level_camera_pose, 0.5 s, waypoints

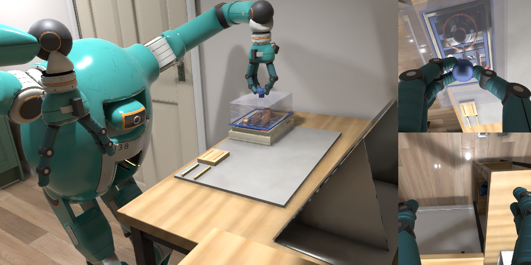R -262 276 617, 0 100 0, 57 0 82, 126, tips 0 -75 146, 12 74 147, -12 74 147. L 182 277 1092, 0 100 0, 64 0 -77, 19, tips 0 18 145, 12 -18 147, -12 -18 146. Base. Camera 437, -3 35 94, 100 8 0
R435569404500600500557500582126t500500500i500500500m500500500 L546569523500600500564500423019t500500500i500500500m500500500 B500500500

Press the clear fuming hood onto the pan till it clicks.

L546571523500600501565501424004t500476489i500521491m500518493
